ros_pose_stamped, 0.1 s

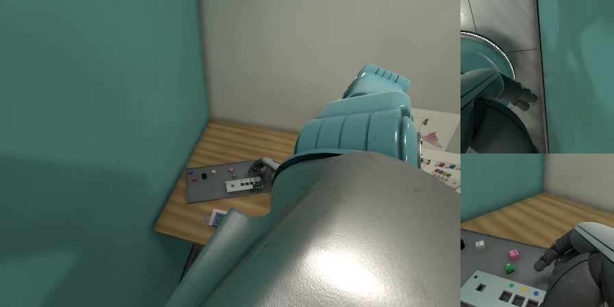R 237 -493 61, 48 43 -77, 66 -75 0, 38, tips 15 11 124, 15 83 126, 6 44 74. L 220 240 -21, 80 -56 -24, 21 -12 97, 96, tips 15 12 123, 21 -106 124, 4 -106 125. Base. Head -58 48. Camera 77 -67 696, 36 -57 -74, -85 -53 0
right_pose: {position: {x: 0.2374, y: -0.4929, z: 0.0610}, orientation: {x: -0.880, y: -0.332, z: -0.318, w: 0.122}}
right_gripper: {position: 0.0376}
right_thumb: {thumb_x: 0.0148, thumb_y: 0.0108, thumb_z: 0.1242}
right_index: {index_x: 0.0150, index_y: 0.0829, index_z: 0.1256}
right_middle: {middle_x: 0.0065, middle_y: 0.0438, middle_z: 0.0739}
left_pose: {position: {x: 0.2203, y: 0.2404, z: -0.0214}, orientation: {x: 0.693, y: 0.372, z: 0.279, w: 0.552}}
left_gripper: {position: 0.0960}
left_thumb: {thumb_x: 0.0152, thumb_y: 0.0119, thumb_z: 0.1231}
left_index: {index_x: 0.0212, index_y: -0.1056, index_z: 0.1243}
left_middle: {middle_x: 0.0041, middle_y: -0.1062, middle_z: 0.1253}
base: {forward: 0.0000, left: 0.0000, turn_left: 0.000}
head: {pan: -1.012, tilt: 0.836}

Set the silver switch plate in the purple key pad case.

right_pose: {position: {x: 0.2390, y: -0.4954, z: 0.0600}, orientation: {x: -0.880, y: -0.332, z: -0.318, w: 0.122}}
right_gripper: {position: 0.0377}
right_thumb: {thumb_x: 0.0149, thumb_y: 0.0108, thumb_z: 0.1243}
right_index: {index_x: 0.0150, index_y: 0.0834, index_z: 0.1256}
right_middle: {middle_x: 0.0064, middle_y: 0.0438, middle_z: 0.0739}
left_pose: {position: {x: 0.2203, y: 0.2405, z: -0.0214}, orientation: {x: 0.693, y: 0.372, z: 0.279, w: 0.552}}
head: {pan: -1.009, tilt: 0.836}
